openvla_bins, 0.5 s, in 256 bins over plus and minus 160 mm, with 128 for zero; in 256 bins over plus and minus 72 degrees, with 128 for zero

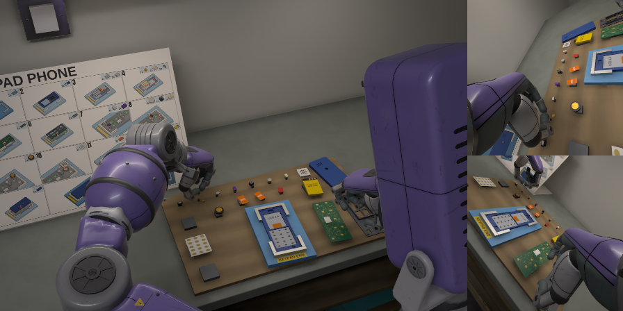R 238 124 984, 0 78 63, -65 -48 59, 26, tips 16 19 107, 16 75 108, 6 44 75, -10 40 66. L -73 78 1053, 0 78 63, -53 53 -66, 0, tips 18 -36 105, 20 -53 105, 6 -43 73, -10 -40 65. Base. Camera 761, 0 -78 -63

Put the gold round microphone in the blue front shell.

128 128 128 128 128 128 68 128 128 128 128 128 128 128 128 128 128 128 128 128 133 139 128 125 126 0 128 127 128 128 127 128 128 128 127 128 128 127 128 128 128
